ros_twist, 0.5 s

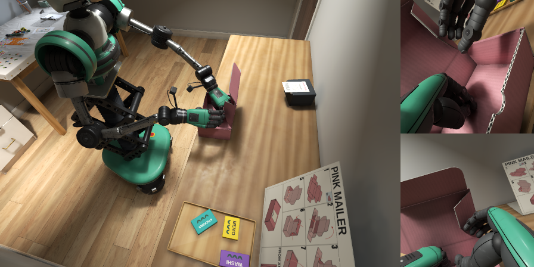R 601 -235 926, 63 61 -48, 78 -54 32, 47, tips 15 16 124, 21 77 125, 4 77 125, -13 79 122, -27 80 109. L 622 -158 816, 13 -13 -98, -66 73 -18, 0, tips 14 -53 117, 25 -48 124, 3 -46 123, -13 -51 122, -27 -53 109. Base. Camera 616 -870 1591, -9 61 -79, 100 7 -6

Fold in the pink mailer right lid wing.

right_twist: {linear: {x: -0.024, y: -0.075, z: -0.005}, angular: {x: 0.02, y: 0.19, z: 0.26}}
right_gripper: {position: 0.047}
right_thumb: {thumb_x: 0.000, thumb_y: 0.000, thumb_z: 0.000}
right_index: {index_x: 0.000, index_y: 0.000, index_z: 0.000}
right_middle: {middle_x: 0.000, middle_y: 0.000, middle_z: 0.000}
right_ring: {ring_x: 0.000, ring_y: 0.000, ring_z: 0.000}
right_little: {little_x: 0.000, little_y: 0.000, little_z: 0.000}
left_twist: {linear: {x: 0.000, y: 0.000, z: 0.000}, angular: {x: 0.00, y: 0.00, z: 0.00}}
left_gripper: {position: 0.000}
left_thumb: {thumb_x: 0.002, thumb_y: 0.000, thumb_z: -0.003}
left_index: {index_x: 0.000, index_y: 0.000, index_z: 0.000}
left_middle: {middle_x: -0.003, middle_y: -0.002, middle_z: 0.001}
left_ring: {ring_x: 0.000, ring_y: 0.000, ring_z: 0.000}
left_little: {little_x: 0.000, little_y: 0.000, little_z: 0.000}
cmd_vel: {linear: {x: 0.000, y: 0.000}, angular: {z: 0.000}}
